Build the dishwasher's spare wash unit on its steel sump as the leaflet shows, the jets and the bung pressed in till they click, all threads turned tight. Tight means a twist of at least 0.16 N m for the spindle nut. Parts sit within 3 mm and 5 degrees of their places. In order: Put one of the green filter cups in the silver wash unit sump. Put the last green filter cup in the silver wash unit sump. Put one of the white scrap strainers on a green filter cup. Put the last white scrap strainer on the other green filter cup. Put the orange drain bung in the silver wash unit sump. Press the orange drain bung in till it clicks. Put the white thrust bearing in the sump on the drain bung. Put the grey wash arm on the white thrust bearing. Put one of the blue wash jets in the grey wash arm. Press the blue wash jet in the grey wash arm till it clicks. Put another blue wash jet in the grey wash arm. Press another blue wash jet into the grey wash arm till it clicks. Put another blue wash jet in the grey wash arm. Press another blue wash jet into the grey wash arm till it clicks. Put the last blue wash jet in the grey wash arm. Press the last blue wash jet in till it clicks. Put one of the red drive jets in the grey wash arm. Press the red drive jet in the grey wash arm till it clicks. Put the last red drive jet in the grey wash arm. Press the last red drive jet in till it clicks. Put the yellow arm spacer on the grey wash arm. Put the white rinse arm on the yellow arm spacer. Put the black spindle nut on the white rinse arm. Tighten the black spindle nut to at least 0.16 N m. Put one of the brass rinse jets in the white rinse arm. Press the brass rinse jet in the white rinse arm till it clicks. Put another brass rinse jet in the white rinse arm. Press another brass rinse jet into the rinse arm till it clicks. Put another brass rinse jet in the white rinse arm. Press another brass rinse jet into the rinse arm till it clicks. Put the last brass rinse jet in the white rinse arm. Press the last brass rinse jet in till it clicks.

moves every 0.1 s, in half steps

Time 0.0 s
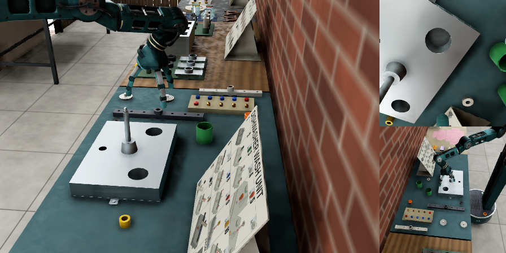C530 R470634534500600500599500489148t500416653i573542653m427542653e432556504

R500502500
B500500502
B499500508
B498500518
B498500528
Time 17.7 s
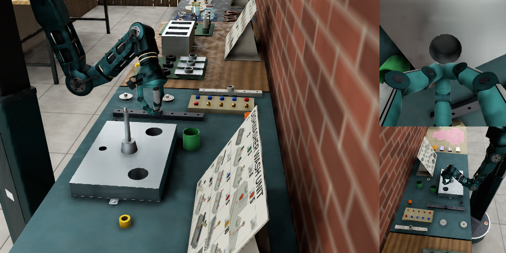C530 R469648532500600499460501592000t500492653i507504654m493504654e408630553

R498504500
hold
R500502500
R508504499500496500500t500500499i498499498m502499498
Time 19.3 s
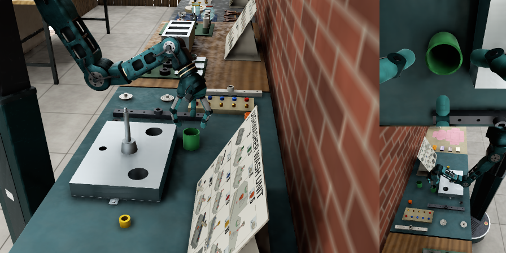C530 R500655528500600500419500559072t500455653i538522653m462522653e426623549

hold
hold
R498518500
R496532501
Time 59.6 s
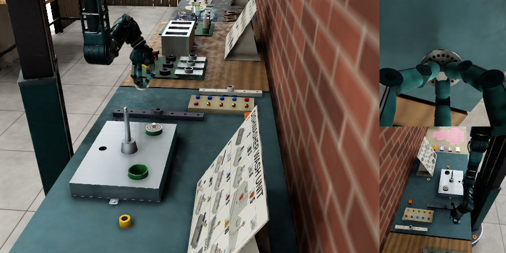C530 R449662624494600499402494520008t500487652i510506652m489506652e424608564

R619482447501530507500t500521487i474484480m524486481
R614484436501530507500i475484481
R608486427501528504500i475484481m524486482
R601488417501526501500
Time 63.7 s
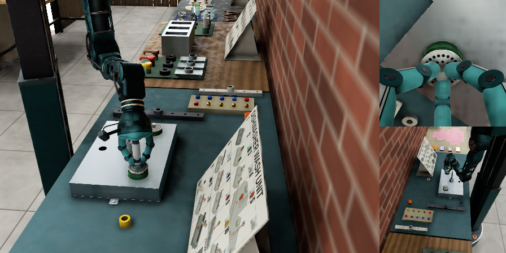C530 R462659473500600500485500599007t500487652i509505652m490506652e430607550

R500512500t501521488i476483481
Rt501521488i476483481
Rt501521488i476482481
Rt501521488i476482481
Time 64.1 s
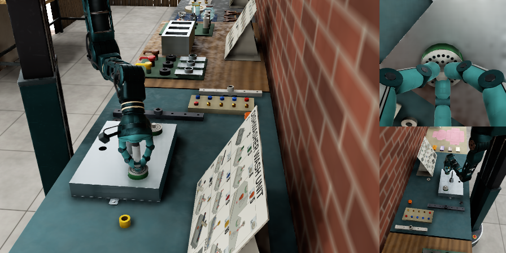C530 R461660473500600500485500599007t500487652i509505652m490506652e430607550

Rt501521488i476482481
Rt500511495i487490492m513492493
Rt500501500i499500500m501500500
Rt500499500i501500500m499500500
Rt500499499i501501499m499501499
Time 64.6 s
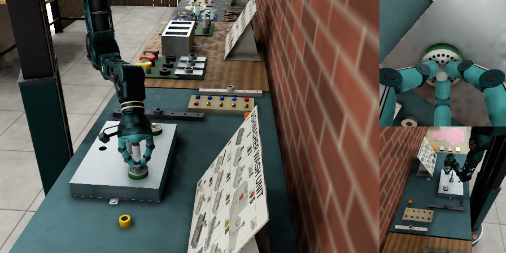C530 R462660473500600500485500599012t500485653i511506653m488507653e430607550

Rt500498499i501501499m499501499
Rt500498499i502501499m498501499
Rt500491500i509505500m493504500
Rt500487500i513508500m488507500
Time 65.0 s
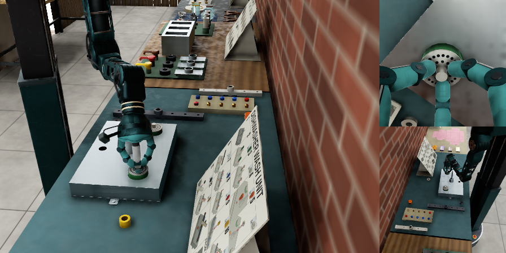C530 R462660473500600500485500599022t500479652i516509652m484509652e430607550

Rt500484501i516509501m485509501
hold
hold
hold
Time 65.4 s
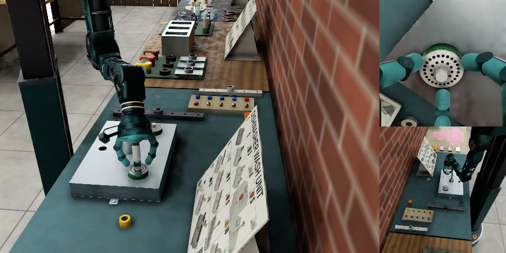C530 R462660473500600500485500599052t500466653i529517653m471517653e430607550

hold
hold
R500492500
R500476500
R516462502500496500500
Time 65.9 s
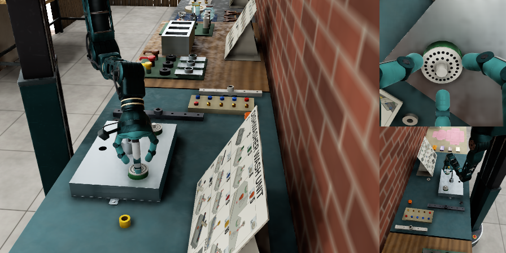C530 R462657473500600500485500599052t500466653i530517653m470517653e430607550

R540454503500490500500
R569456510500484500500
R593466520500478500500
R609478530500472500500
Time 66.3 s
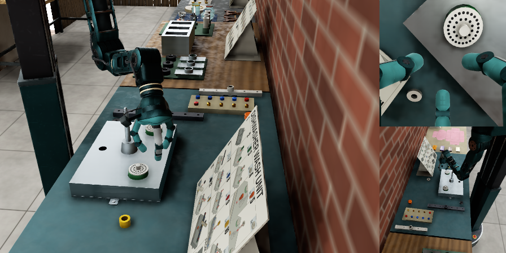C530 R477648476500600500472500596052t500466653i530517653m470517653e435606547

R614486542500470500500
R613490549501470499500
R611494556501470499500
R604500560501470499500
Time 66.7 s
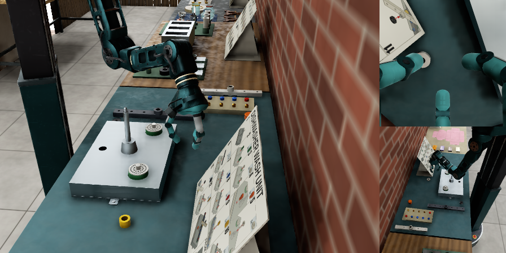C530 R501646487500600500452500588052t500466653i530517653m470517653e443604545

R600502564501472499500
R593504568501474499500
R589506576500474500500
R586508581499474499500
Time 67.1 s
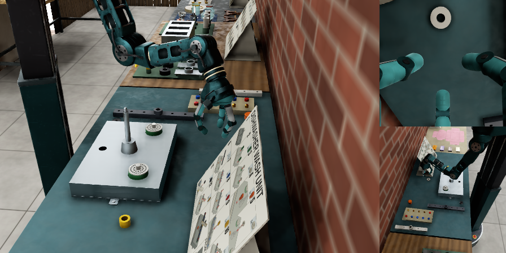C530 R520647501499600500436500576052t500466653i530517653m470517653e452602547

R584508588500472497500
R580510595501472499500
R574512601501472499500
R569514604501474499500
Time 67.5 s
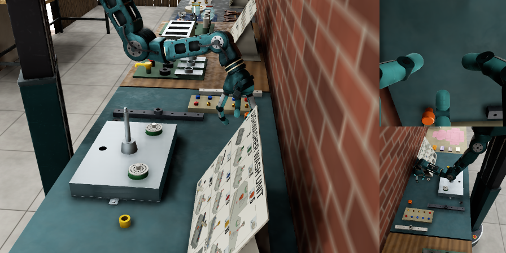C530 R537649521500600500421500562052t500466653i530517653m470517653e460599551

R562516608501474499500
R554518609500474500500
R547522613500474500500
R542524613501474499500
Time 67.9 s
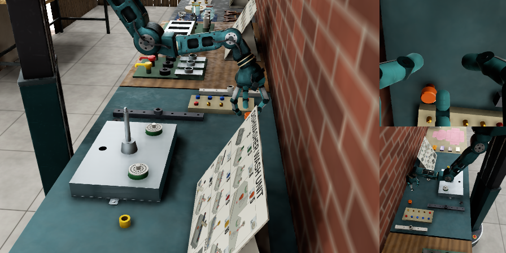C530 R548653545499600499411500546052t500466653i530517653m470517653e466597559

R533526611501474499500
R523528601501478499500
R515526586501482499500
R508522565501486499500
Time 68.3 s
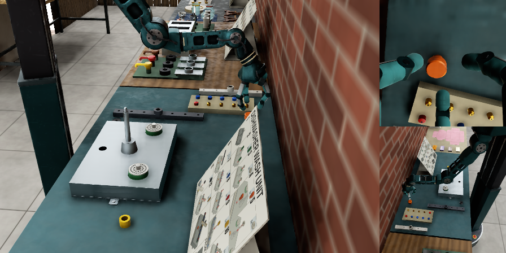C530 R553658564500600500405500532052t500466653i530517653m470517653e470595566

R504518547501490499500
R503512528501494499500
hold
hold
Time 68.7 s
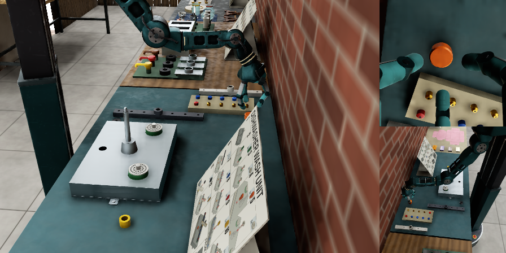C530 R553660570501600500404500528052t500466653i530517653m470517653e471594568

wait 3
R499502499
hold
R499502499
hold
hold
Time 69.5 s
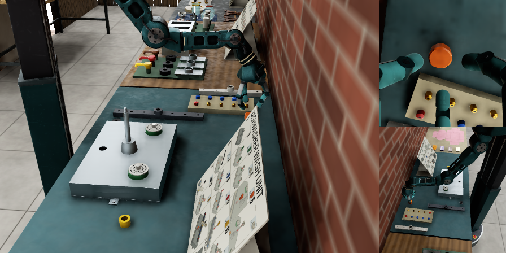C530 R553660569501600500404500529052t500466653i530517653m470517653e470594568

R503518500
R506536500
R506550500
R504552501500500500500
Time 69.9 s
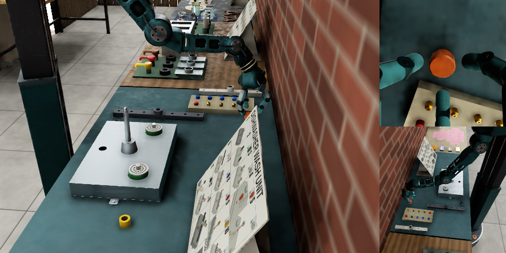C530 R554667569500600500404500529052t500466653i530517653m470517653e473593568

R500544500
R500528500
R497514500
R500504500
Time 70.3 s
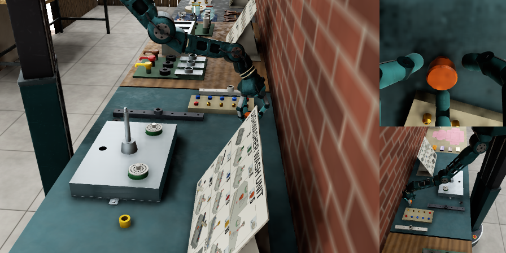C530 R554672569500600500404500528052t500466653i530517653m470517653e475591569

hold
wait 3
Rt500506500i495497500m505497500
hold
Rt500506500i495497500m505497500
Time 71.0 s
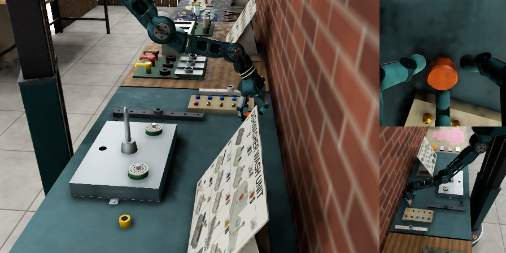C530 R554672569500600500404500528047t500469653i528516653m472516653e475591569

Rt500506500i495497500m505497500
Rt500506500i495497500m505497500
Rt500506500i495497500m505497500
Rt500501500i495497500m502499500
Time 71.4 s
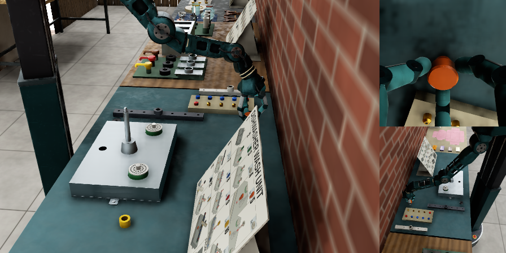C530 R554672569500600500404500528033t500476653i521512653m478513653e475591569

Rt500506498i494496497m507496497
Rt500514493i484491491m517490491
Rt500518492i480489489m521488489
R500494500t500516492
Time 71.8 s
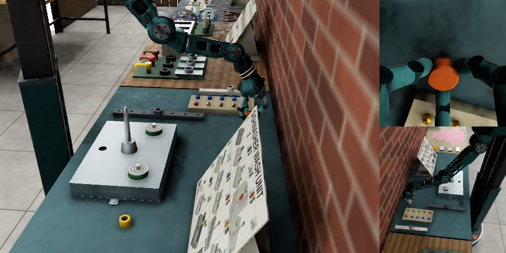C530 R554672569500600500404500528030t500478652i520512652m479512652e475591569

R499476499t500515493
R487460487499508501500
R466454469499518501500
R442454453499530501500t500516493i480489489m521488489
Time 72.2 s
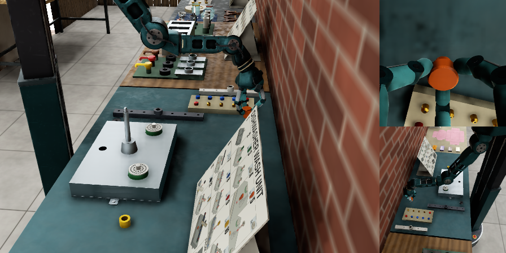C530 R549663565500600500407500537030t500478652i520512652m479512652e470595567

R420456444500538500500t500518492i477487487m523486487
R414462447500538500500t500520490i475486485m526485484
R420470456501534501500t500521490i474485484m527484484
R438478466500528503500
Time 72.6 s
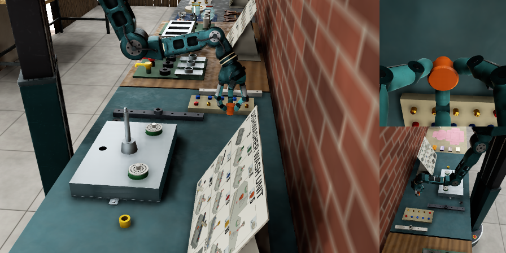C530 R533655555501600501419500559029t500478652i520511652m479512652e454603564

R455486477499522501500
R475492489499512501500
R489498494500506500500
hold
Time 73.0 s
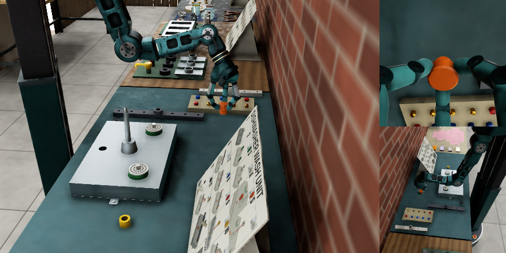C530 R528654553501600500425500566029t500478652i520511652m479512652e449605564

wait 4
R501502501
hold
hold
hold
B496500495
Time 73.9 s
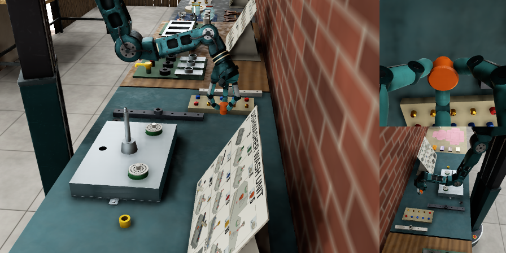C530 R528654553501600500425500566029t500478652i520511652m479512652e449604564

B485500481
B470501462
R493498496 B460502448
B458502447
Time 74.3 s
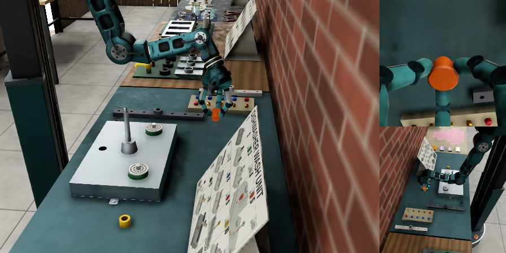C530 R521654543500600500429500571029t500478652i520511652m479512652e439604557

B465501457
B478501474
hold
R514508508
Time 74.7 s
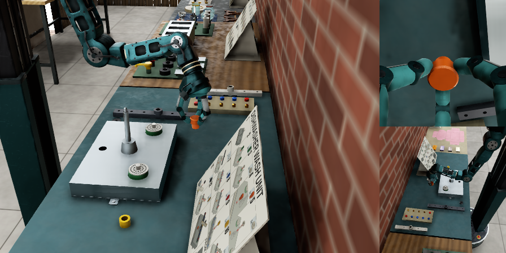C530 R503653526501600500438501578029t500478652i520511652m479512652e429604552

hold
hold
hold
hold
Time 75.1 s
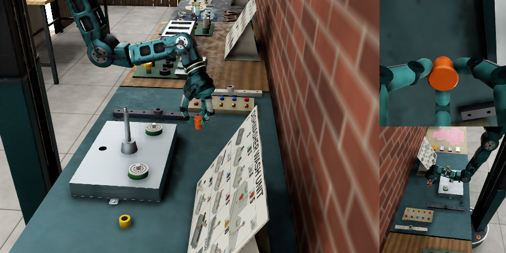C530 R506654528500600500437500578029t500478652i520511652m479512652e429604552

hold
hold
hold
hold
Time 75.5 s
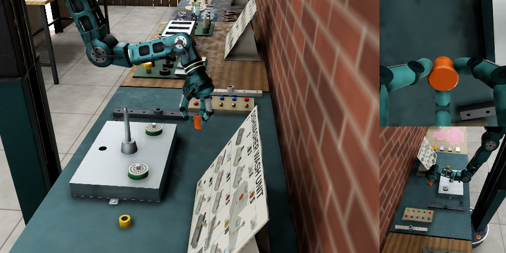C530 R506654528500600500437500578029t500478652i520511652m479512652e429604552

R486494485503506500500
R474486472507512497500
R461478458508522499500
R451470448510534502500
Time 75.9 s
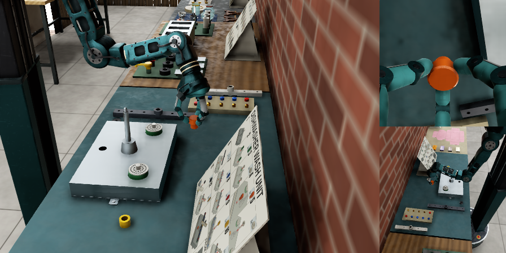C530 R501651523502600504444498583029t500478652i520511652m479512652e427605551

R441458431508544506500
R434450419505548506500
R429448413500548507500
R423452411495548507500i473486484
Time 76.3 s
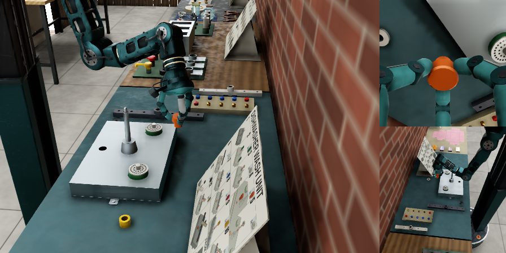C530 R489642509501600508470493595029t500478652i520511652m479512652e426605546

R415458416493548507500i473486484m527484483
R410464419493548507500i473486484
R401474428493550507500i473486484
R393486440494550505500i473486484
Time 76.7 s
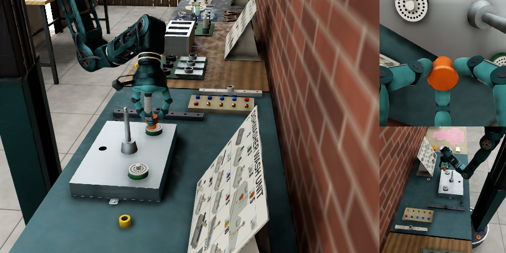C530 R468633490499600503509497600029t500478652i520511652m479512652e424605542

R385504458495552504500i473486484
R380518479498554503500i473486484
R385538507502556501500i473486484
R397554532504556498500i473486484
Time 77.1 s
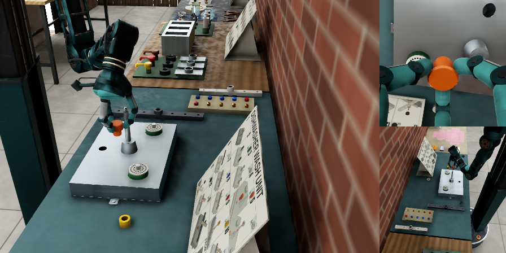C530 R444636486499600503546498589029t500478652i520511652m479512652e414607545

R418566557505554496500i473486484
R441568573505548496500i473486484
R464562575500536500500i473486484
R480552567496526502500i473486484
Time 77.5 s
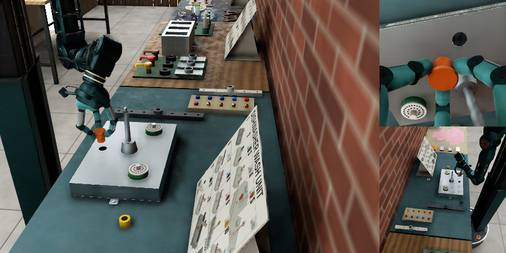C530 R432648497503600506572494570029t500478652i520511652m479512652e403608558

R493536549494514505500i473486484
R497526532491508506500i473486484
R500514517i473486484
Ri473486484
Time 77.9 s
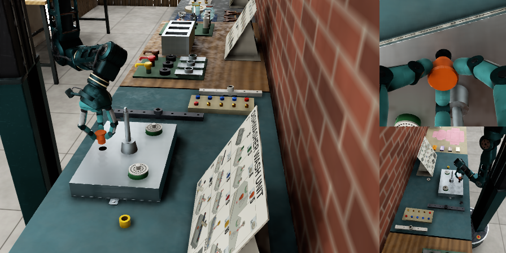C530 R430655507500600499578500562029t500478652i520511652m479512652e397608564

Ri473486484
Ri473487484
R500504500i473487484
R498514499i473487484
R496526499i473487484
